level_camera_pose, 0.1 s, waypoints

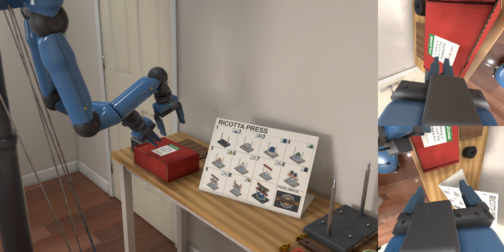R -70 593 1599, 23 96 19, 74 -29 60, 89. L -148 705 1711, 50 75 43, -57 66 -49, 13. Base. Camera 841, 0 35 94, 100 1 0
R483648650523596519574471560089 L463676678550575543443566451013 B500500500

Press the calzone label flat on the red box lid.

R482648650523596519574471560094 L456669675551574544444567452053
